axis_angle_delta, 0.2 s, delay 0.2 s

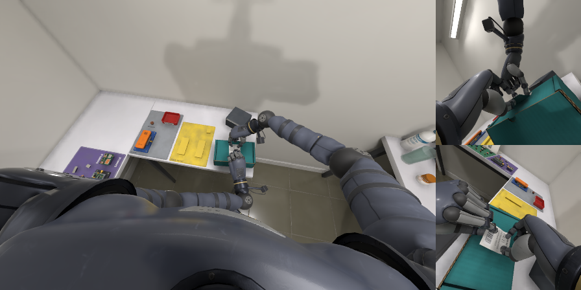R 476 -1 88, -17 1 -99, -3 100 2, 10, tips 15 29 124, 15 64 126, 6 44 74, -10 40 66, -22 39 60. L 420 -10 105, 78 36 -50, -49 -12 -86, 6, tips 15 -31 124, 15 -62 125, 6 -44 74, -10 -40 66, -21 -39 59. Base. Head 12 62. Camera 112 13 767, 45 10 -89, 21 -98 0

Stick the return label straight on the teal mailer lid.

right position: -0.1 0.0 -0.9; gripper: 0.9; thumb: -0.1 0.1 0.0; index: -0.1 0.1 0.0; middle: 0.0 0.0 0.0; ring: 0.0 0.0 0.0; little: 0.0 0.0 0.0
left position: 0.1 0.0 0.0; thumb: 0.0 0.0 0.1; index: 0.0 0.0 0.0; middle: 0.0 0.0 0.0; ring: 0.0 0.0 0.0; little: 0.1 0.0 -0.1
base: 0.0 0.0 0.0
